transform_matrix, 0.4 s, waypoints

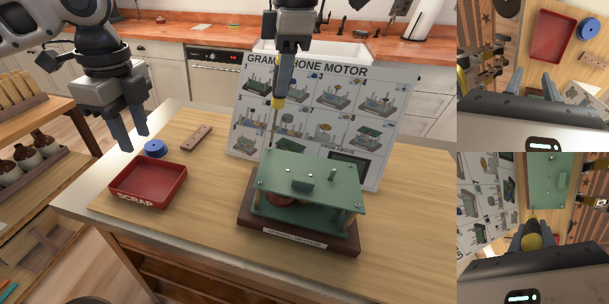R 509 52 293, 0 0 -100, -98 -20 0, 29. L 360 284 223, 0 0 -100, 100 2 0, 38. Base. Head 18 41. Camera 120 26 456, 72 24 -66, 31 -95 0
right matrix: 0.200 -0.980 0.002 0.509 -0.980 -0.200 -0.001 0.052 0.001 -0.002 -1.000 0.293; gripper: 0.029
left matrix: -0.017 1.000 0.003 0.360 1.000 0.017 -0.004 0.284 -0.004 0.003 -1.000 0.223; gripper: 0.038
base: 0.000 0.000 0.000
head: 0.317 0.715

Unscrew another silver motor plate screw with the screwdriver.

right matrix: -0.651 -0.759 0.000 0.507 -0.759 0.651 -0.002 0.053 0.002 -0.001 -1.000 0.293; gripper: 0.019
left matrix: -0.018 1.000 0.003 0.360 1.000 0.018 -0.004 0.284 -0.004 0.003 -1.000 0.223
